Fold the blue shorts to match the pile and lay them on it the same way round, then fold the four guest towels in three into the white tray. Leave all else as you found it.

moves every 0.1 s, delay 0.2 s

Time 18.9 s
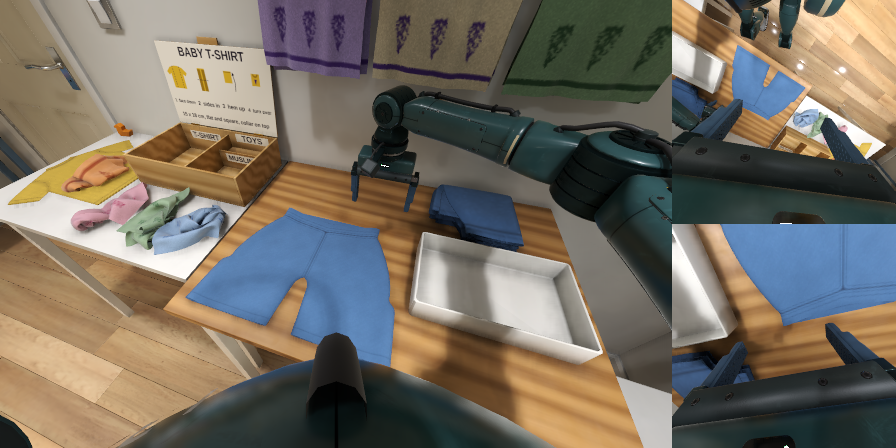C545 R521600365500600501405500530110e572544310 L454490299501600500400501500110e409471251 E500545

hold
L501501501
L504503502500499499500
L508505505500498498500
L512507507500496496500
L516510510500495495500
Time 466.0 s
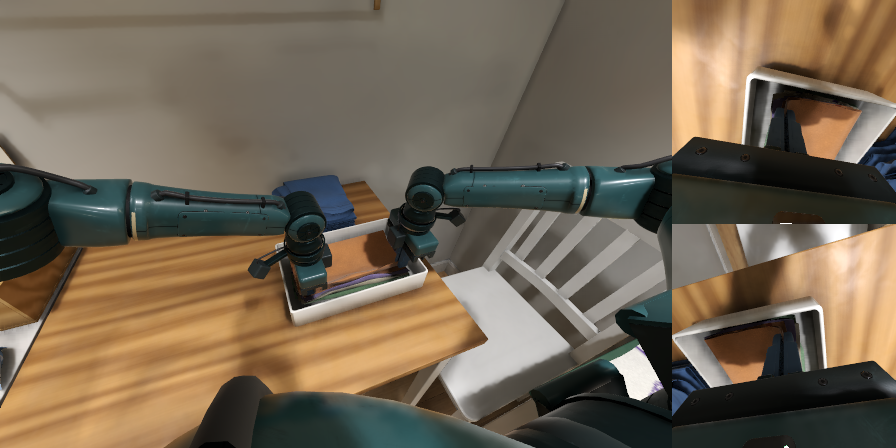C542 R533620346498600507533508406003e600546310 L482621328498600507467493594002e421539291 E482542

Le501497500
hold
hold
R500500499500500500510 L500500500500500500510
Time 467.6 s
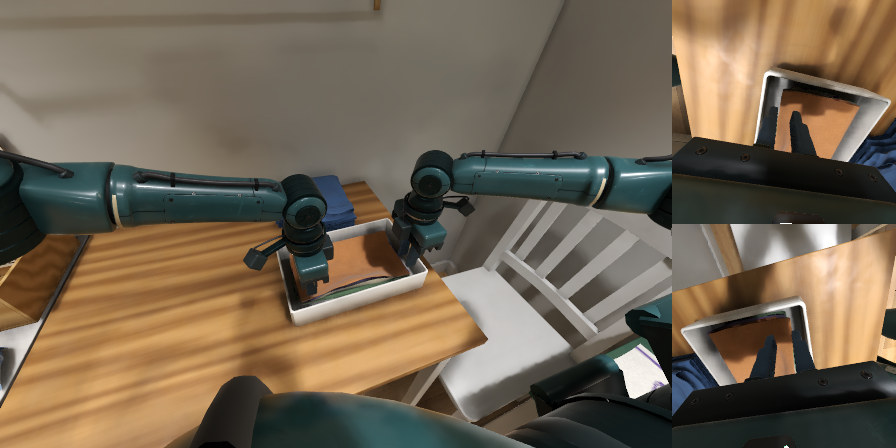C542 R534608343498600504533504406031e602543308 L483609325499600504467496594027e419533290 E482542

R511476498501500500511 L493476492501500501514e491483494
R514475497 L490476489501500500500e487481492
R516477498501500500511 L488477488501500500511
R519477498 L487477486501500501500
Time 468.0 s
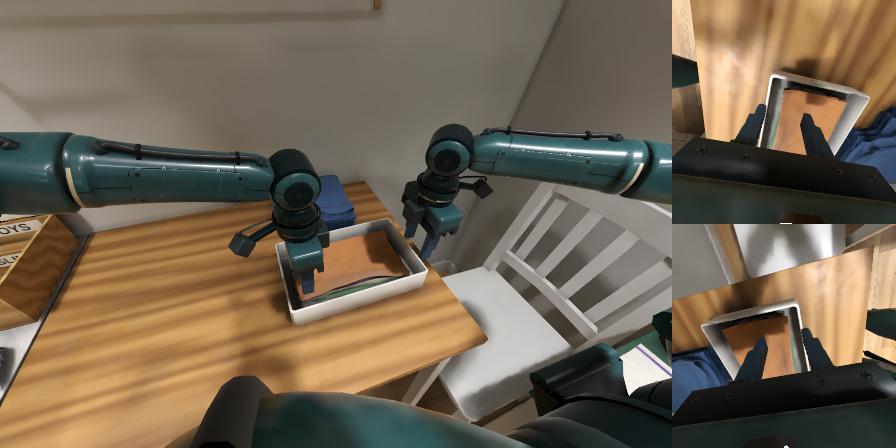C542 R539598342498600505533505406050e606539304 L480599322498600505467494594050e415525287 E482542

R519479498501500500500 L486479486501500501500
R513487498 L491487491
hold
hold
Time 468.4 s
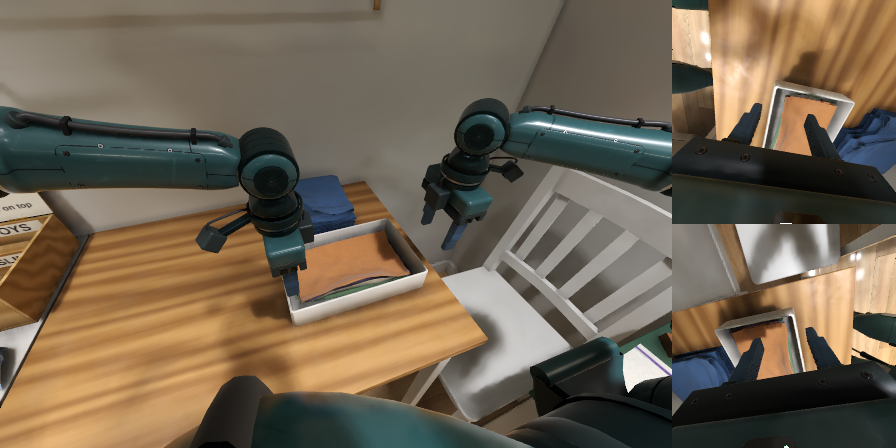C542 R546590341498600507533507406060e611538299 L475591317498600507467493594060e408520283 E482542

hold
R501496496500500500509 L493496493500500500508
R502492491501500500517 L485492485501500500516
R502488487502500501500 L477488479
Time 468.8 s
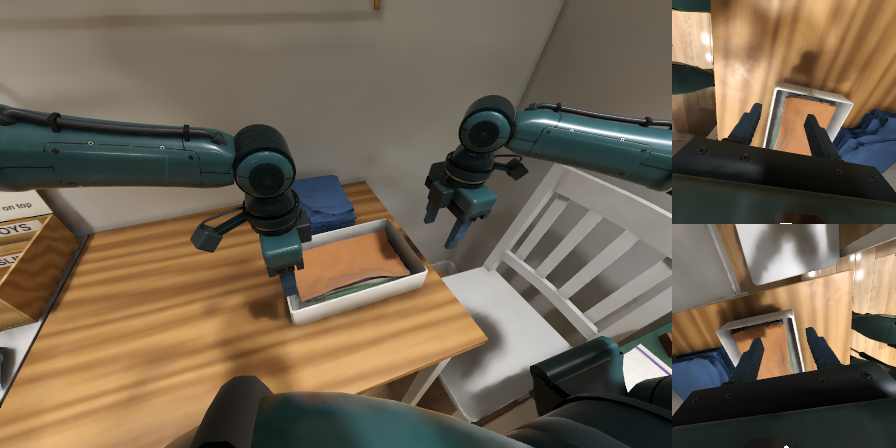C542 R546590341498600506533507406063e611538298 L474590315498600507467493594061e407520282 E482542

R502487485502500501513 L474487475502500501515
R503486484 L471485473e471487474
R503485482501500500509 L470484471501500501509e470488471
R503484482502500501500 L469483469501500501500e468489467
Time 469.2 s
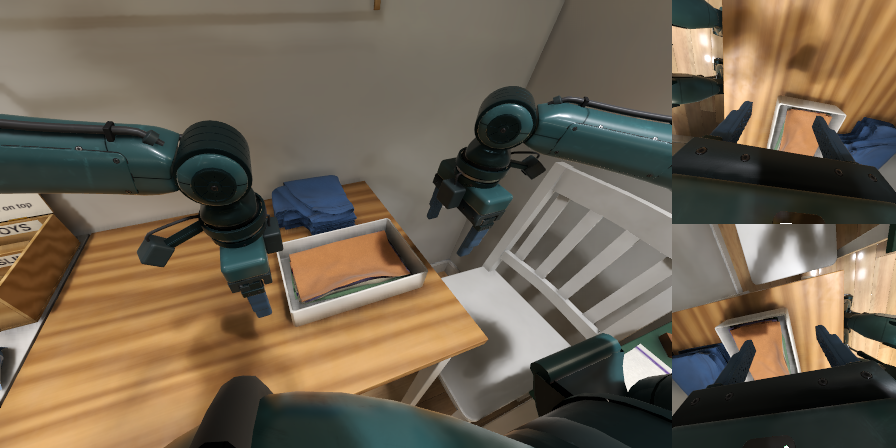C542 R547584335497600509533510406085e614538294 L464584306497600509467490594085e396515274 E482542

R503483482502500501508 L468483469502500501508
R503485483 L470485472
R502487484501500500509 L473487474501500501509
R502488487 L477488478
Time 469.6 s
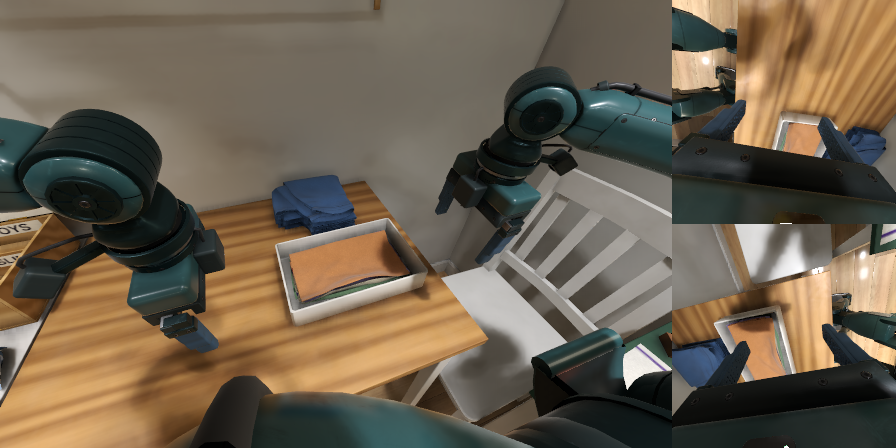C542 R548577327496599512533512406101e617538289 L451577293496599512467487594101e383512259 E482542

R502491489501500500500 L482490482501500501500
R502495494 L489495490
hold
R500500500 L500500500
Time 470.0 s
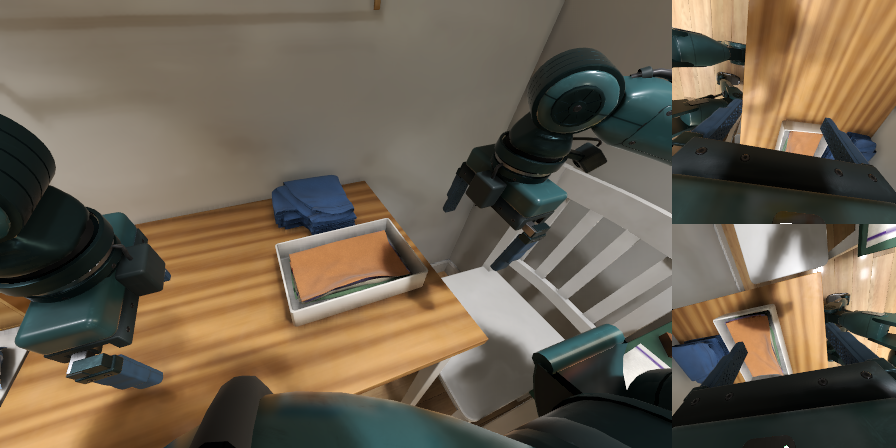C542 R549573323496599513533514407110e618538287 L443573285496599514468486593110e376513249 E482542

hold
hold
hold
hold
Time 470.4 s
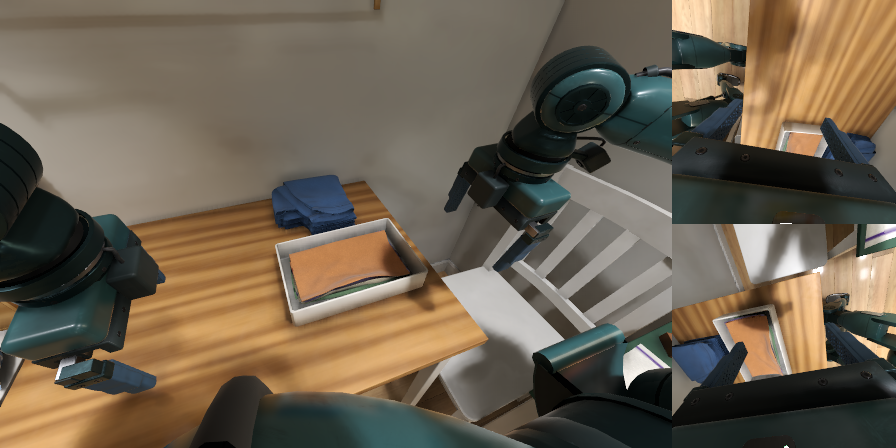C542 R549573322496599513533514407110e618538286 L443573285495599513468486594110e376512249 E482542

hold
hold
hold
hold
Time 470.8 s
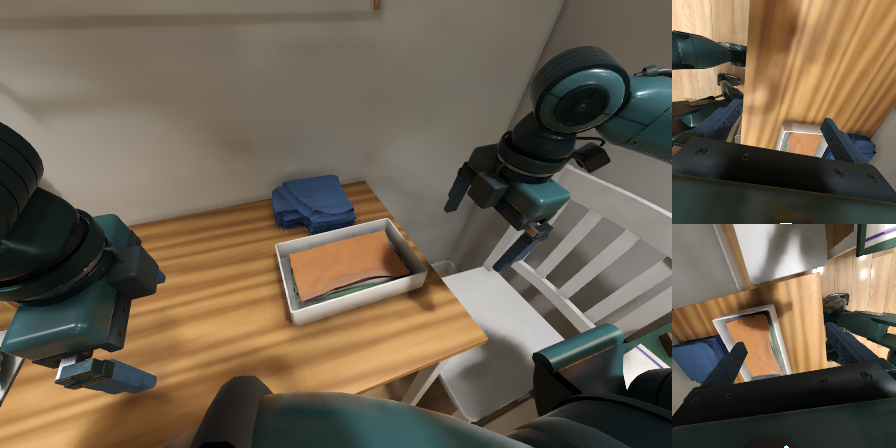C542 R549573322496599513533514407110e618538286 L443573285495599513467486594110e376512249 E482542

hold
hold
hold
hold
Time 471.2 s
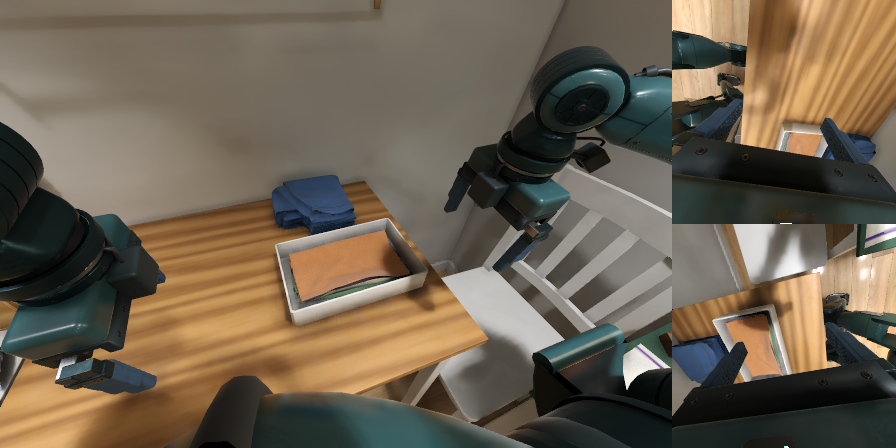C542 R549573322496599513533514407110e618538286 L443573285495599513467486594110e376512249 E482542

done
